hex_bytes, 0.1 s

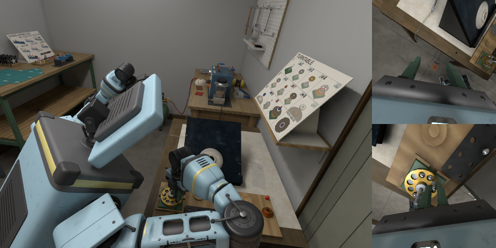R 19 684 558, 0 100 -1, 69 0 -72, 15. L -178 476 942, 41 91 10, 25 -1 -97, 65. Base. Camera 756, 4 51 86, 100 -8 0

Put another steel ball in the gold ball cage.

7F880A84181681181EE24800800800800800800696800800800
